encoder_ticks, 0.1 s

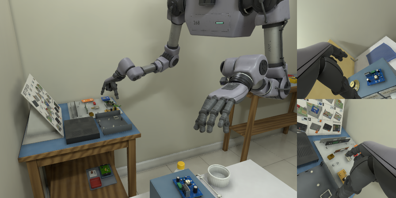R joints -21 24 108 -18 -77 88, 330 -482 150, 8 -3 -100, 29 -96 5, 72, tips 15 -12 123, 26 105 125, 5 44 74, -11 40 66, -27 38 59. L joints -15 10 132 0 -60 0, 437 315 294, 35 14 -93, -94 10 -34, 96, tips 15 12 123, 26 -105 124, 5 -106 125, -16 -106 122, -40 -102 103. Torso joints 639. Base. Camera 903 606 566, -59 -73 -34, -78 62 1
1810,2316,3275,1848,1170,3047,72,15,-12,123,26,105,125,5,44,74,-11,40,66,-27,38,59,1877,2162,3551,2048,1366,2048,96,15,12,123,26,-105,124,5,-106,125,-16,-106,122,-40,-102,103,639,0,0,2048

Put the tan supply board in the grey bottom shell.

1808,2318,3274,1849,1175,3047,71,15,-12,123,26,104,124,5,44,75,-11,40,66,-27,38,59,1877,2161,3550,2048,1367,2047,96,15,12,123,26,-105,124,5,-106,125,-16,-106,122,-40,-102,103,639,0,0,2048
